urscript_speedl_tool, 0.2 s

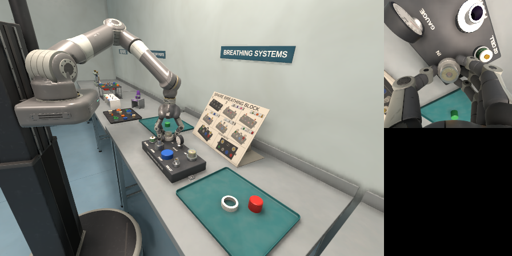R -108 412 869, -3 100 0, -100 -3 2, 50, tips 0 -35 175, 30 25 176, 0 38 178, -30 26 176. Base. Camera 487, 2 39 92, 100 -4 0

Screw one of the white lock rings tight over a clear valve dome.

speedl(in_tool([0.000, 0.000, 0.000, 0.00, 0.00, 0.22]), a=5)
rq_move(196)
set_thumb([0.000, 0.000, 0.000])
set_index([0.000, 0.000, 0.000])
set_middle([0.000, 0.000, 0.000])
set_ring([0.000, 0.000, 0.000])
set_base([0.000, 0.000, 0.00])
